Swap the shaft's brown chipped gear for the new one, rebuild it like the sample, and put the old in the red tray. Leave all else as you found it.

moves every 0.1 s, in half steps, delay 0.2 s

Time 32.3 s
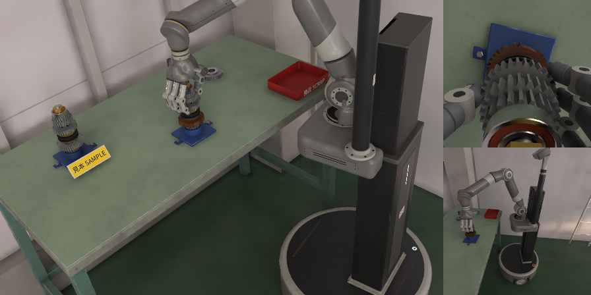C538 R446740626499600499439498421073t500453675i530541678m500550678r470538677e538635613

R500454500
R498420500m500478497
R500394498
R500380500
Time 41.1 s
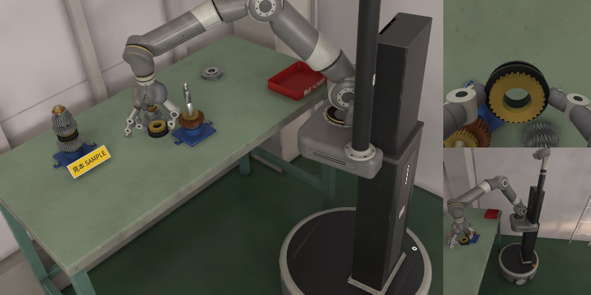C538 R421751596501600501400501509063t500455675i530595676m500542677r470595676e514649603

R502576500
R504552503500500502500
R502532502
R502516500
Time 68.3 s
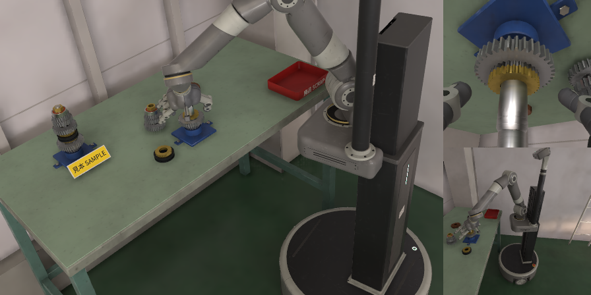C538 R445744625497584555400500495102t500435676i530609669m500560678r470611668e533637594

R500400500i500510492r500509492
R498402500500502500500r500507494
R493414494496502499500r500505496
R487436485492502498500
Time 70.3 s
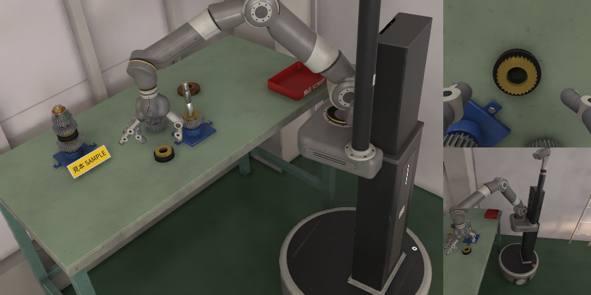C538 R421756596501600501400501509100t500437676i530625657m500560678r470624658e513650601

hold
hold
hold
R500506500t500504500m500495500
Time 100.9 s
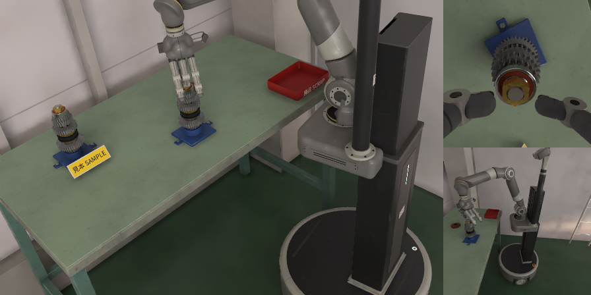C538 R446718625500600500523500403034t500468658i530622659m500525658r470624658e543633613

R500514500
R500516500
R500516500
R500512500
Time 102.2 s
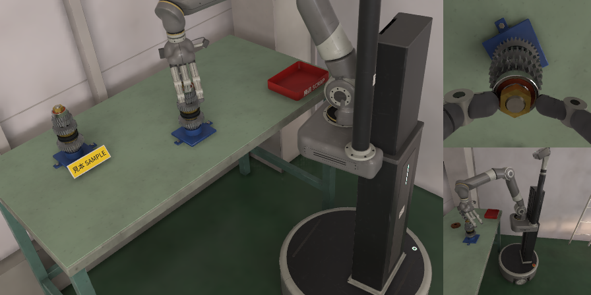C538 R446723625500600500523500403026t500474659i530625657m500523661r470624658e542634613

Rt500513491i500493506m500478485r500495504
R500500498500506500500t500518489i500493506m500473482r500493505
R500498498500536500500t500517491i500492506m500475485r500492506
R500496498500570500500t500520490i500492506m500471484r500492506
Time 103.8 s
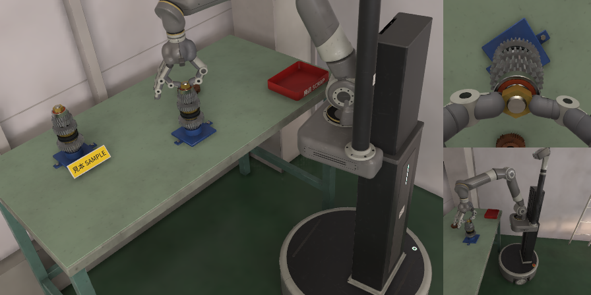C538 R446724625500600500400500507023t500476657i530596675m500522659r470600675e541633608

R501500496500562500500
R501500496500562500500
R501500496500562500500
R501500496500560498500
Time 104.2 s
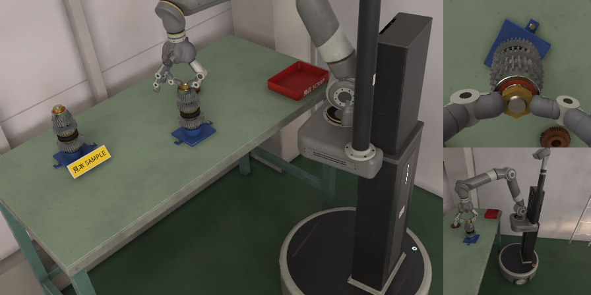C538 R446724625499600500412499547023t500476657i530595676m500522659r470600675e541633607

R501500496500560498500
R501500496500562500500
R501500496500562500500
R501500496500562500500
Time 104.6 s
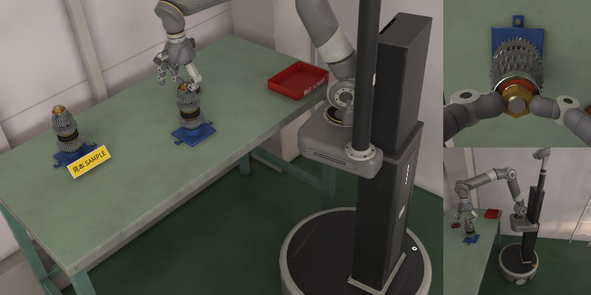C538 R446724625500600501442500582023t500476657i530595676m500522659r470600675e541633605

R501500496498562500500
R501500496498560500500
R501500496500560500500
R501500496500562500500
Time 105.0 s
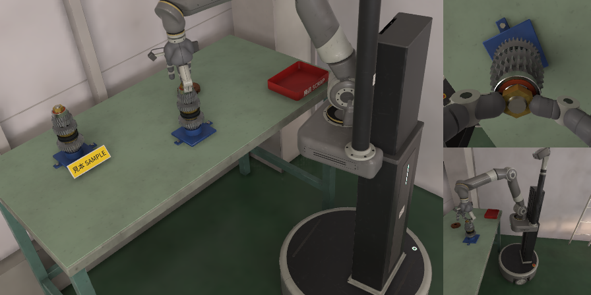C538 R446724625500600500492500600023t500476657i530595676m500522659r470600675e540633604

R501500496500562500500
R501500496500562500500
R501500496500564500500
R500500500500498500500
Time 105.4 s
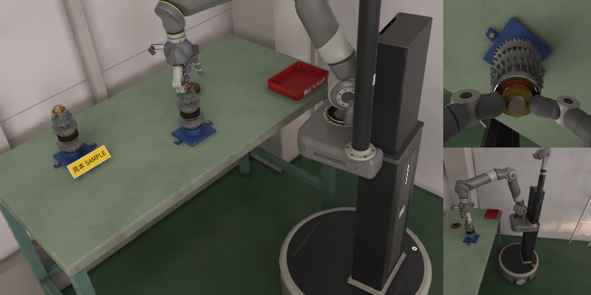C538 R446724625500600501532499595024t500476657i530595676m500523659r470600675e540633603

Rm500468479
hold
hold
hold
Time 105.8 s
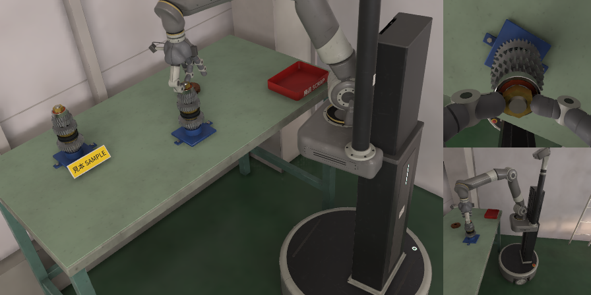C538 R446723625500600501536500593024t500476657i530595676m500523660r470600675e540633603

Rt500518492m500471486
Rt500509497m500474490r500499500
Rt500493514i500498501m500494508r500496501
Rt500466523i500497502m500533522r500494503
Rt500439517i500496502m500554518r500493502
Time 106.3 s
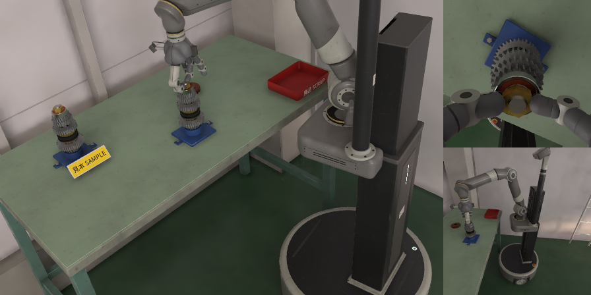C538 R446722626499600501536500593026t500473664i530594676m500522666r470597676e540633603

Rt500438509m500556512r500495502
Rt500461498m500551505r500497501
Rt500483495m500535494
Rt500492497m500517495
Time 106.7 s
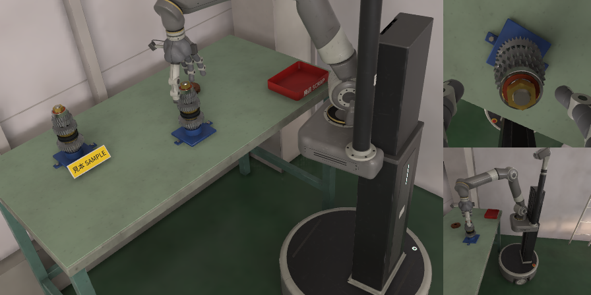C538 R446724625500600501536499593141t500413678i530591678m500577682r470591678e540633603

Rt500497498i500498500m500507497r500498500
R498492500t500507499i500489500m500492499r500490500
R500480502t500510499i500488500m500489499r500488500
R501462516t500511499i500489499m500490499r500489499
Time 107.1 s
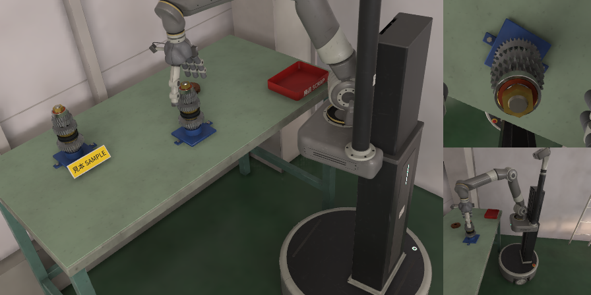C538 R446722625500600501536499593145t500414677i530583678m500582679r470584679e540633603

R498452538t500509500i500489500m500489500r500489500
R493462564500504500500t500507500i500488500m500488500r500489500
R491486584500512500500t500506500i500495500m500495500r500490500
R489508596500514498500t500506500i500495500m500495500r500496500
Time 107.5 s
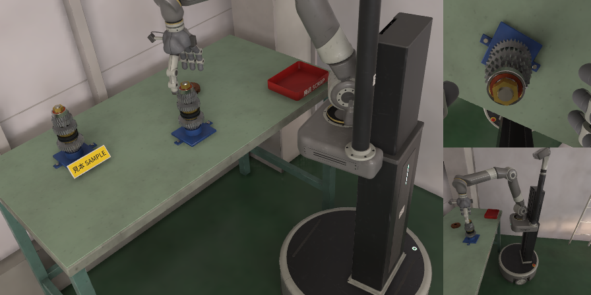C538 R446714633500600501537499593123t500424676i530571678m500570678r470571678e540634605

R488520598500512498500t500507500i500496500r500497500
R491528596500512500500t500501500m500496500r500497500
R491530594502512500500t500497499i500499500m500499500r500499500
R489530594502512500500t500503499i500499500r500499500
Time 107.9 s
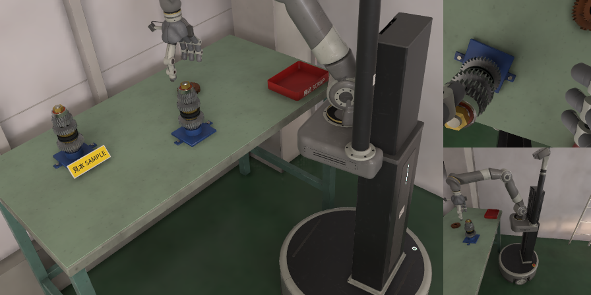C538 R443719657501600500547499588112t500429676i530565678m500565678r470565678e532639612

R489530594502512500500t500513501i500493501m500494501r500494501
R491534594502510502500t500502500i500499500m500499500r500499500
R492536590502510502500t500501500i500501500m500501500r500501500
R491544586500512500500
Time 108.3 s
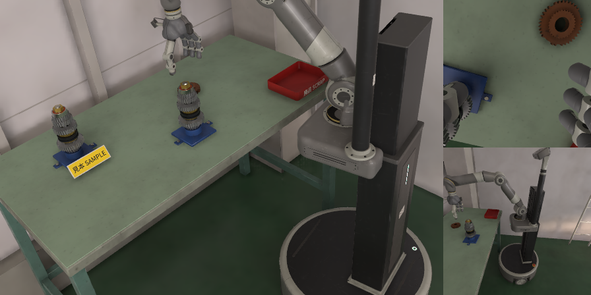C538 R441726678501600501554499584105t500434677i530562678m500562678r470562679e523646621

R492556580500514500500
R492570570502510500500
R495578556
R496580538502502502500
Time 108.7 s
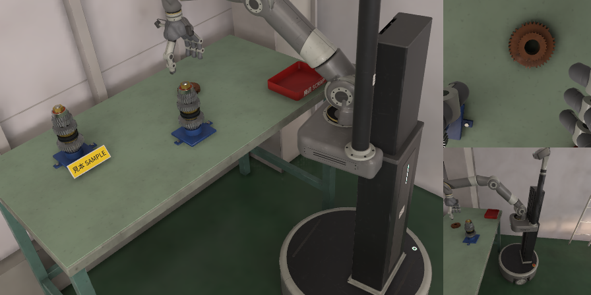C538 R440737693502600501561498579108t500434676i530564678m500564678r470564678e515657632

R498578522
R498562510
R498540500
R500520498
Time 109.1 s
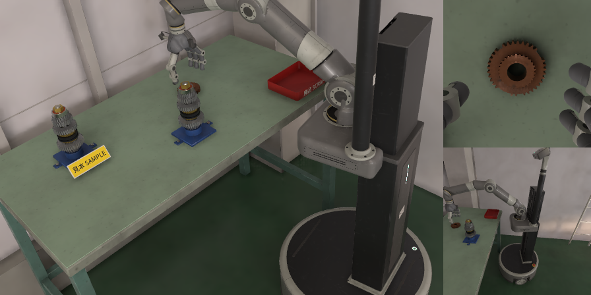C538 R439755700501600501562499579108t500434676i530564678m500564678r470564678e512663637

hold
hold
R498504500
R500512500
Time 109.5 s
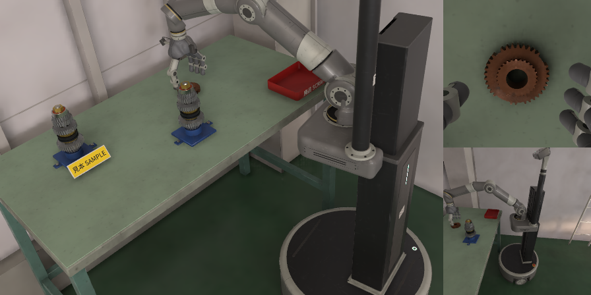C538 R439757699501600501562499579108t500434676i530564678m500564678r470564678e512663637

R500526500
R502536500
R502542500
R502540500
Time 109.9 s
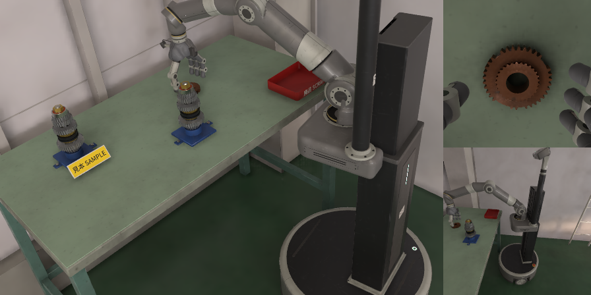C538 R439762699501600501562498579108t500434676i530564678m500564678r470564678e511665637

R500530500
R500516500
R502506500
hold
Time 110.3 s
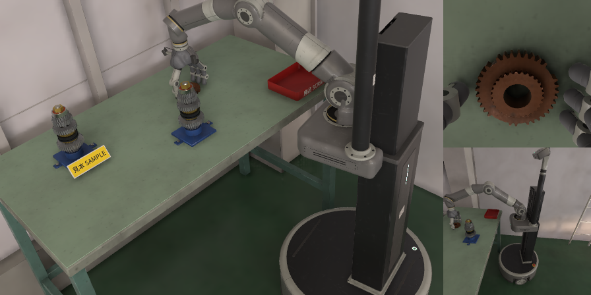C538 R439769699501600501562499579108t500434676i530564678m500564678r470564678e510667638

R500500500
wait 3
Rt500508500i500492500m500492500r500492500
Rt500512500i500488500m500489500r500489500
Ri500488500m500489500r500489500
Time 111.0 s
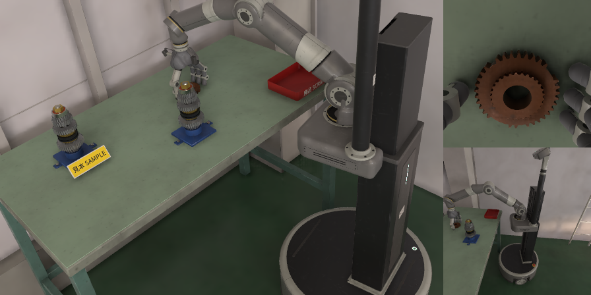C538 R439769699501600501562499579105t500435676i530563678m500563678r470563678e510667638

Rt500508500i500488500m500489500r500489500
Rt500501500i500489500m500501500r500488500
Ri500499500m500497500r500499500
Rt500515499i500496499m500490499r500495499
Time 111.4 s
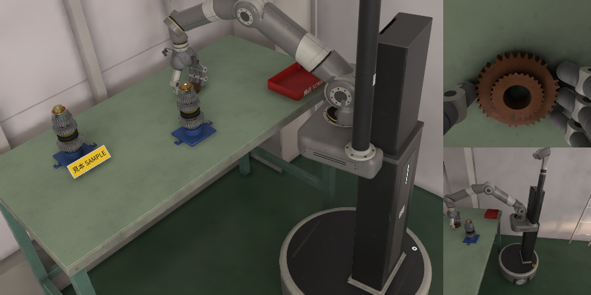C538 R439769699501600501562499579089t500443676i530548678m500555678r470548678e510667638

Rt500529496i500489498m500482498r500490498
R500494500t500532495i500486498m500481498r500487498
R504482501t500537493i500479497m500473497r500482498
R516462499r500482497
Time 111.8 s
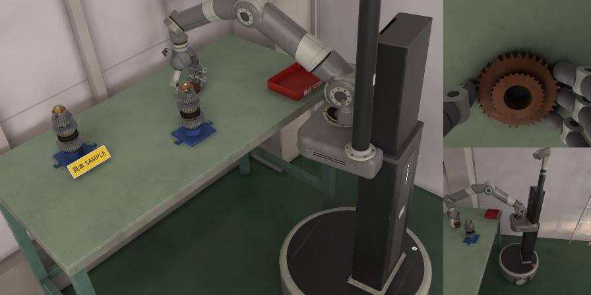C538 R439769699501600501562499579085t500445676i530547678m500554678r470545678e510667638

R539442498m500472496
R564436497t500537492
R585452495500504500500
R597470493500506500500
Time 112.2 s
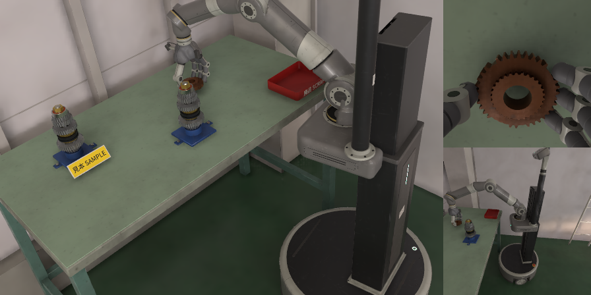C538 R450758699501600501562498578085t500445676i530546678m500554678r470544678e516658635

R603482494500506498500
R603488494
R602492492498504500500
R604494493498506500500
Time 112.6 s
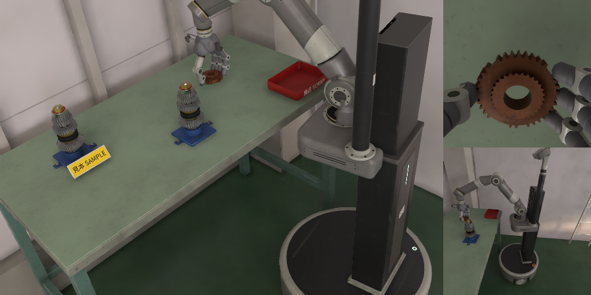C538 R472756697501600502565498576085t500445676i530546678m500554678r470544678e530645630

R603494494
R601494494500504498500
R601492494500504498500
R602492492500504498500
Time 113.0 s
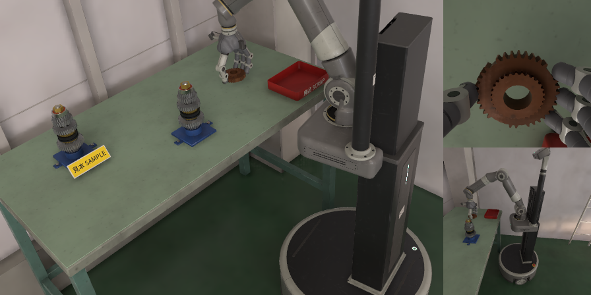C538 R495756696501600502567498574085t500445676i530546678m500554678r470544678e542637625

R603494494500506498500
R604494493
R603494494498504500500
R602494492498504500500
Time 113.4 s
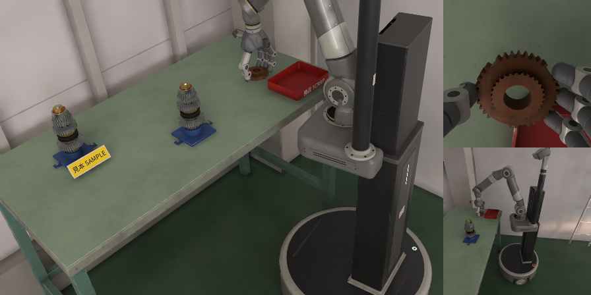C538 R518755694501600502570498572085t500445676i530546678m500554678r470544678e554631620

R601494494500504498500
R597494493500506498500
R591494494
R572494496
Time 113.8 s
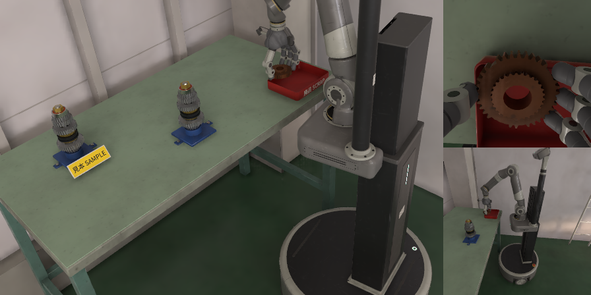C538 R540755692501600502572498569085t500445676i530546678m500554678r470544678e564628615

R547494497498502498500
R525496499
R508496500
hold
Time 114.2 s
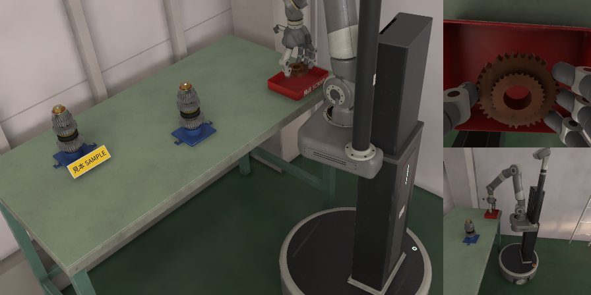C538 R550755692501600501573498568085t500445676i530546678m500554678r470544678e568628613

hold
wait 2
R501502496502498500500
R501510494502496500500
R501526494
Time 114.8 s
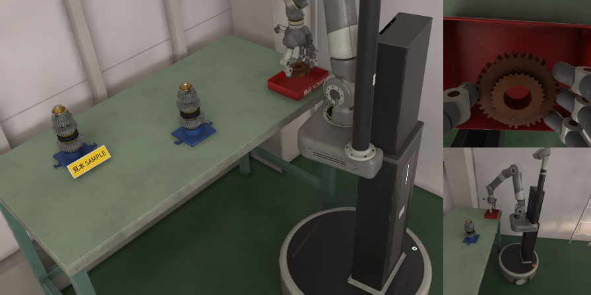C538 R550755692502600501573498569085t500445676i530546678m500554678r470544678e568628613

R500540498
R500540498
R500530498
R500518500
